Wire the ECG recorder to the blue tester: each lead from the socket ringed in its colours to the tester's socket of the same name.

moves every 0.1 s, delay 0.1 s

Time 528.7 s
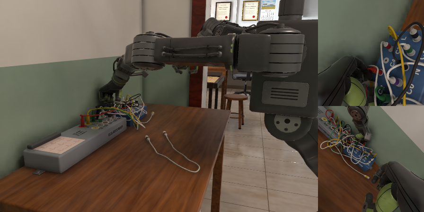C513 R530531535500600500401500517013t517527607i517567608m507544574r490540566l479539560e613490581 L454566523489599492563501422017t516476609i517433610m506456567r490458561l478460556e495504435

Lt499510499i498482499m500500508r500501503l500500502
L501498499i498486499m500499506r500500501l501501502
L501498499t500504500i499492500l501500502
L501498500t500502500i499496501
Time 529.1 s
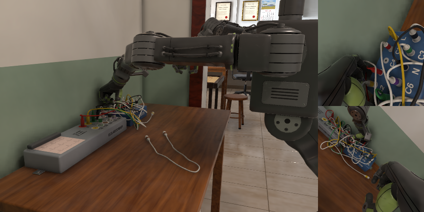C513 R531531535500600500401500517013t517527607i517567608m507544574r490540566l479539560e613490581 L455565523489599493563501422039t515489609i515413609m506457575r490460566l478461559e495503435

L501497500i499499501m499499502
L501495500t500500501i500500501
L502493500i500502501m499500500
L502491500t500499500i500502501m500500498
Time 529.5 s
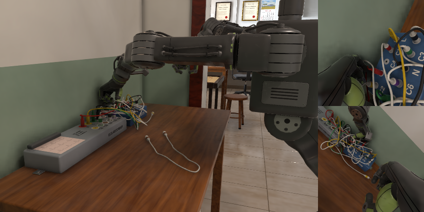C513 R530531535500600500401500517013t517527607i517567608m507544574r490540566l479539560e613490581 L455564524489599492563501422039t515489609i515414610m506456577r490460566l479461559e495503435

L502489500t500499500i500503501m501501497
L502489500i500503501
L503489500t500499500i500503501
L503489500i500503500
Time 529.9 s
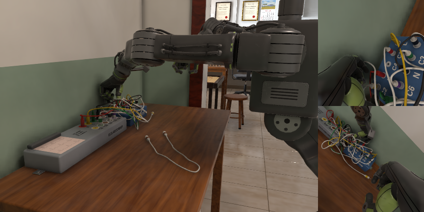C513 R531531535500600500401500517013t517527607i517567608m507544574r490540566l479539560e613490581 L455560524489599492563501422035t515487610i515418611m506457575r490460566l479461559e495501435

L503487500
L504485500i500501499
L505482501t500501499
L507480502
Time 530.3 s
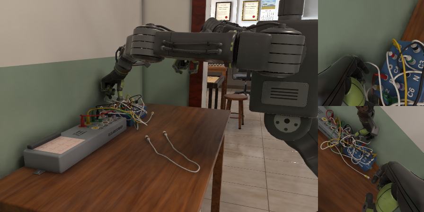C513 R530531535500600500401500517013t517527607i517567608m507544574r490540566l479539560e613490581 L457555525489599492563501422033t515487609i515420611m506457575r490460566l479461559e495498435

L508479503t501500500e503487503
L508479502t500500501e503485503
L507480502i500499500
L506482502
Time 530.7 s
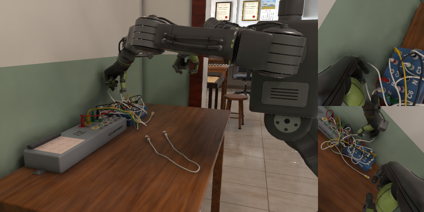C513 R531531535500600500401500517013t517527607i517567608m507544574r490540566l479539560e613490581 L460547526489599492563501422033t515487609i515420610m506457575r490460566l479461559e496493435

L504487501
L503491500
hold
hold
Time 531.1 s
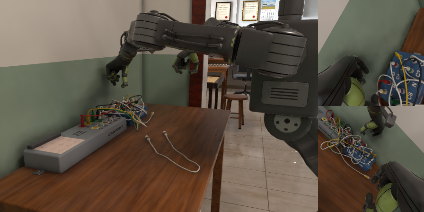C513 R530531535500600500401500517013t517527607i517567608m507544574r490540566l479539560e613490581 L461542527489599492563501422034t515487610i515420610m506457575r490460566l479461559e497490436

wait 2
L500499498
L500499497
L500499497
L500499497
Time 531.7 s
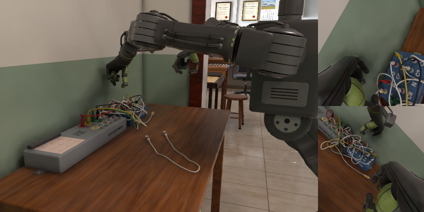C513 R530531535500600500401500517013t517527607i517567608m507544574r490540566l479539560e613490581 L461542527489599492563501422034t515487610i515420610m506457575r490460566l479461559e497490436

hold
hold
R498502494500499500500 L504497493503499499500t501495497i501505497
R494507487499498500500 L508495486507498499500t502488496i502512497
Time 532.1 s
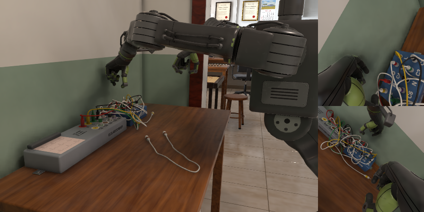C513 R530531535500600500401500517013t517527607i517567608m507544574r490540566l479539560e613490581 L461542526489599493563501422033t515487610i515420610m506457575r490460566l479461559e496490435

R488514476499496500500 L512492475512497498500t502488497
R483519467499493500500 L518490465517495496500t501494499i501506500
R481522457498491500500 L523488455522494494500t500501500i500504500
R480523452498491501500e452504491 L528487449525493494500t500502500
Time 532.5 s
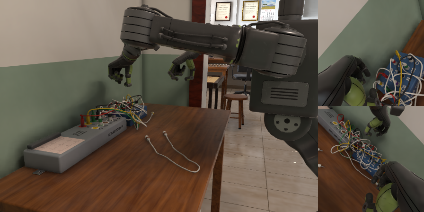C513 R525538524500600498400500509013t517527607i517567608m507544574r490540566l479539560e603490580 L468539516493599513568514428016t517475606i517431608m506457575r490460566l479461559e491489418

R481525449497491501500e449506486 L530486447526493493500t500501500i500502500
R482526448497491500500e447509481 L531487447526493493500t500497500
R483530451497491500500e451515480 L528489452524494494500t500498500
R484535454498491500500 L524491460521495494500t500497499i501504498m500500499r500500499
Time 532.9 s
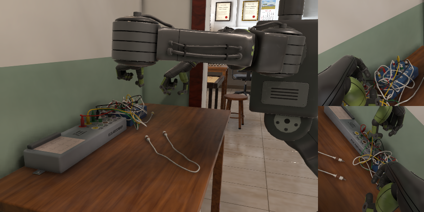C513 R516549502501600494400501495013t517527607i517567608m507544574r490540566l479539560e581493574 L480533494498587549576533444016t517476607i517433608m506457574r490460566l479461559e491497384

R487537464498493501500 L518493472515496496500t500498500i500500499m500499500r500500501
R490537473498495501500 L512496482509497497500t500497499i500503499m500500499r500500499
R494533485499497501500 L506497492t500499500i499498501m500500501r500500501
R497527493 Li500499501
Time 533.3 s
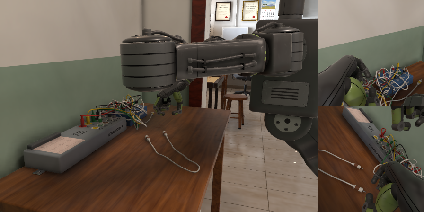C513 R511565487502600492401500485013t517527607i517567608m507544574r490540566l479539560e566503566 L487530484499576565581538456012t517473606i518435607m507457574r490460566l479461559e497505366

R500519499e498511498 L502499501
R501511500499499500500
R501504501
R501501501
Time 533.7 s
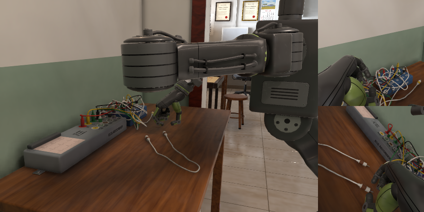C513 R510573486502600491401500484013t517527607i517567608m507544574r490540566l479539560e564509564 L487530484500576565581538456012t517473606i518434608m507457575r490460566l479461559e498506365

L501499500501500500500
hold
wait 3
L501499501
R501499501 L502499502
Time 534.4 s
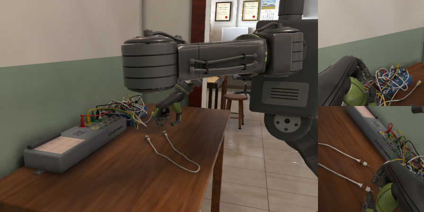C513 R510573486502600491401500484013t517527607i517567608m507544574r490540566l479539560e564509564 L487530484500576565581538456012t517473606i518434608m507457575r490460566l479461559e498506365

hold
R501499501
hold
L501499500
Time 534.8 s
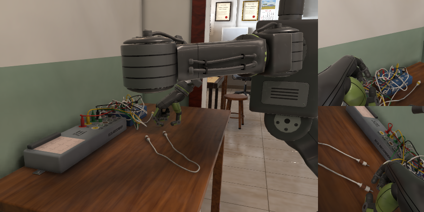C513 R510573486502600491401500484013t517527607i517567608m507544574r490540566l479539560e564509564 L487530484500576565581538456012t517473606i518434608m507457575r490460566l479461559e498506366

R500500500
R498502501
R496506501
R495510502
R495513502501499501500
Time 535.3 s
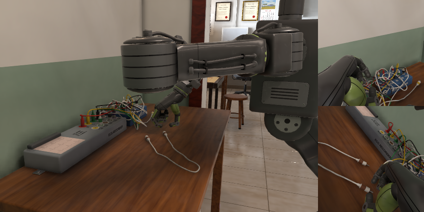C513 R509575487502600491401500484013t517527607i517567608m507544574r490540566l479539560e564510564 L487530484500576565581538456012t517473606i518434608m507457575r490460566l479461559e498506366

R496512502
R498510501
R500507501
R501504500
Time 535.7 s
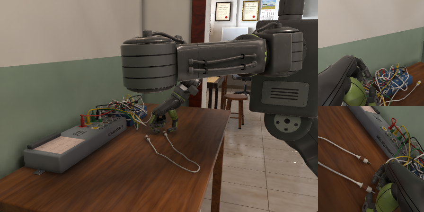C513 R507580487501600492401500483013t517527607i517567608m507544574r490540566l479539560e564513563 L487530484500576565581538456012t517473606i518434608m507457575r490460566l479461559e498506366

hold
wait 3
R501500501
R501501501
R501502500
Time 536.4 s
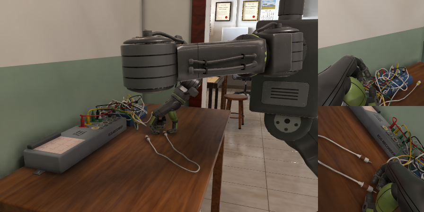C513 R507581487501600492401499483013t517527607i517567608m507544574r490540566l479539560e564514563 L487530484500576565581538456012t517473606i518434608m507457575r490460566l479461559e498506366

hold
R501502500
R501501500t501505500i501495500
hold
hold
